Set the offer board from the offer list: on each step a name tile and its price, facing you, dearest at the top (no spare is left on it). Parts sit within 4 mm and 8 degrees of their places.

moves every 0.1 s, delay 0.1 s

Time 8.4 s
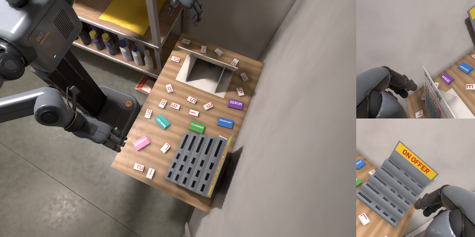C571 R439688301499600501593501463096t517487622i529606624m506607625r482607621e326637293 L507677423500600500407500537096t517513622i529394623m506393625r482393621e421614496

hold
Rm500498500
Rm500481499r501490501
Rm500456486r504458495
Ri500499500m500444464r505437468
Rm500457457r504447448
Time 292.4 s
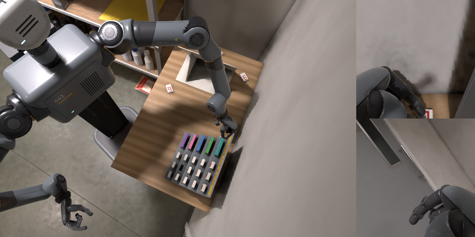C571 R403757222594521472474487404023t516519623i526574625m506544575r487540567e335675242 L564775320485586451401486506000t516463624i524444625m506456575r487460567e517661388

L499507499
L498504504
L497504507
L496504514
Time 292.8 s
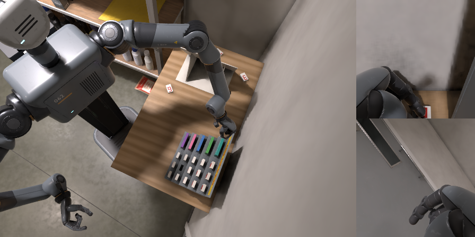C571 R403757222594521472474487404023t516519623i526574625m506544575r487540567e335675242 L564778320485586451401486505000t518462624i524444625m506456575r487460567e517664387

L494504521t498502500
L492504524e498501524
L492504525
L493504525
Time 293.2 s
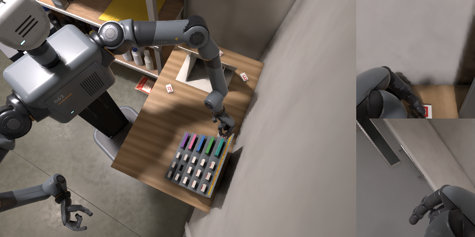C571 R403757222594521472474487404023t516519623i526574625m506544575r487540567e335675242 L562778326486586451401486505000t518462623i524444625m506456575r487460567e517663393

L493503523t497502500
L495500515
L497497507
L499497501
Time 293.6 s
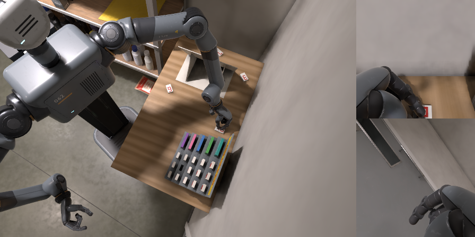C571 R403757222594521472474487404023t516519623i526574625m506544575r487540567e335675242 L560778335486586451401486505000t517463623i524444625m506456575r487460567e516662401

Lt500500501
Lt501499500
hold
L500499501t501502500i500497500
L500493502500501501500t501508500i501492500
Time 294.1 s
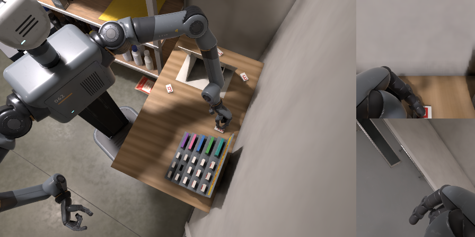C571 R403757222594521472474487404023t516519623i526574625m506544575r487540567e335675242 L559777335485586452401486505000t516463624i524444625m506456575r487460567e515661401

L498488502
L489488497500504503500
L478491491501509505500t500502500i500499500
L473489490503514507500t500506500i501494500
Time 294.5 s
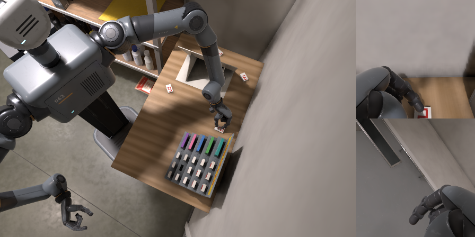C571 R403757222594521472474487404023t516519623i526574625m506544575r487540567e335675242 L557774335482586452402484508008t517471624i525437625m506456575r487460567e515659404

L472482493505517508500t500511500i501489500
L475475499509520506500t500516500i502484500
L477475499512522503500t500517500i502483500
L489486494516517495500
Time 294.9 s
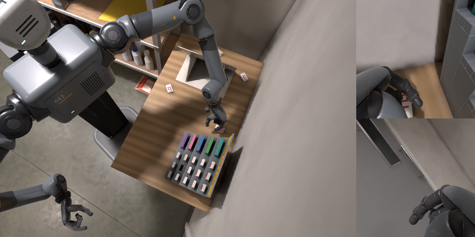C571 R403757222594521472474487404023t516519623i526574625m506544575r487540567e335675242 L546767333464587466408473529022t517480624i526427625m506456575r487460567e511659413

L504498491518510487500
L520504489517503481500e511486459
L527507491514499480500e509495462
L529507496510496481500e507501468
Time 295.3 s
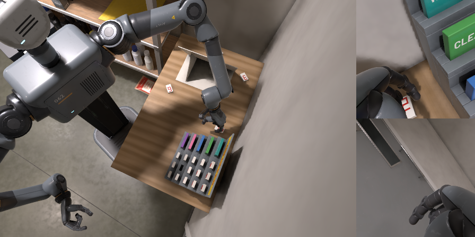C571 R403757222593521472474487404023t516519623i526574625m506544575r487540567e335675242 L546765331474596493410478537040t517492624i527415625m506456575r487460567e514651403

L527505501506495483500
L521507507502496486500
L514509511500497490500
L506512510499498494500
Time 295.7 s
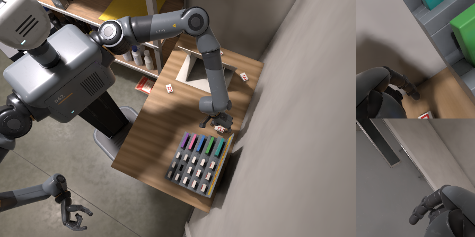C571 R403757222593521472474487404023t516519623i526574625m506544575r487540567e335675242 L557768331497600501405497531040t517492624i527415625m506456575r487460567e516653394

L501512508498499497500
L499508504
hold
hold
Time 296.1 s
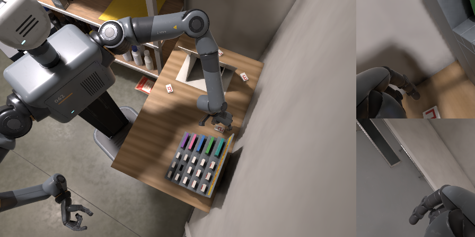C571 R403757222594521472474487404023t516519623i526574625m506544575r487540567e335675242 L559772334503600499404503529040t517492624i527415625m506456575r487460567e516656395

hold
L499509498
L500517497
L500518498
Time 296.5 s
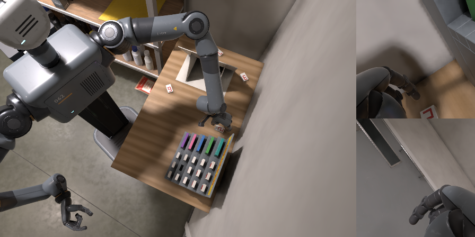C571 R403757222594521472474487404023t516519623i526574625m506544575r487540567e335675242 L559775334503600499404503529040t517492624i527415625m506456575r487460567e516657394

L500515499501500500500
L500510500
L500506500t500496500i500503500
L500503500t500494500i499509500
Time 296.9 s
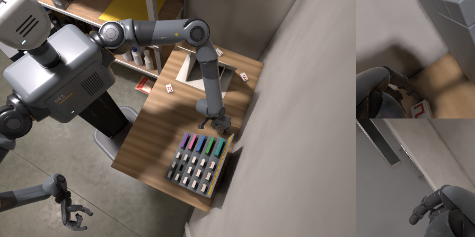C571 R403757222594521472474487404023t516519623i526574625m506544575r487540567e335675242 L559780333503600500404502529040t517492624i527415625m506456575r487460567e517661391

Li499511500
Lt500491500i499505500
Lt500497500i500501500
L501498500t501496500i500504500m500500499r500500499
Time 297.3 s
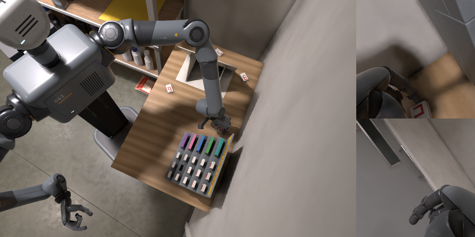C571 R403757222594521472474487404023t516519623i526574625m506544575r487540567e335675242 L559781333503600500404502529031t516488624i526424625m506456575r487460567e517662390

L501494500t501491499i499513498m500500497r500500497
L500487500t501484498i498519496
L499484500m500500497r500500497
L499489500t502480497i499519495m500500497r500500497
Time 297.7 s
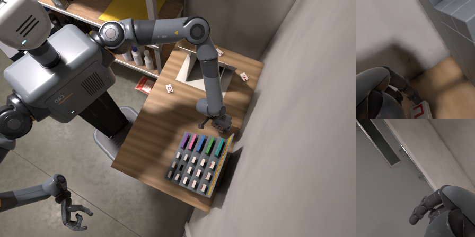C571 R403757222594521472474487404023t516519623i526574625m506544575r487540567e335675242 L559777333503600500404503529029t516486624i526426625m506456572r487460564e517660392

L500496500m500500497r500500497
Lm500500497r500500497
Lt504481497m500500497r500500497
L499499501500500501500
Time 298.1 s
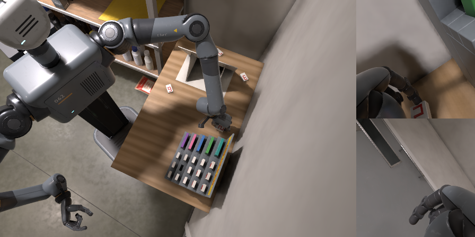C571 R403757222594521472474487404023t516519623i526574625m506544575r487540567e335675242 L559775333503600500404503529028t515486623i526426625m506456569r487460561e517658393

L491494504503500503500m500500497r500499497
L481489507506500505500
L470488509509499507500e498484501
L461489510511499508500m500499498r500499499e498484500
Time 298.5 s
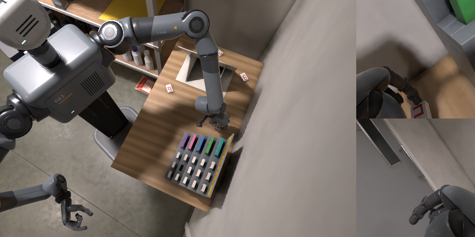C571 R403757222594521472474487404023t516519623i526574625m506544575r487540567e335675242 L553772336498600506404496529028t515486623i526426625m506456566r487459557e516655394

L451489511511498507500e497485502
L443489511511497504500
L437490508508496498500
L435491504505496491500
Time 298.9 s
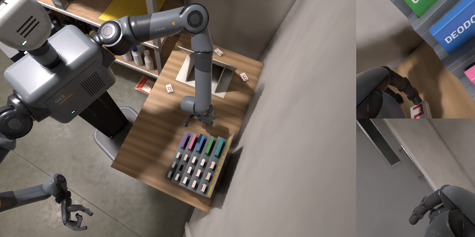C571 R403757222594521472474487404023t516519623i526574625m506544575r487540567e334675242 L532768341490597520404485524029t516486623i526426625m506455564r487458557e515649395

L436495499502496486500
L437500494499496483500
L439506487495500486500
L442511481493504491500
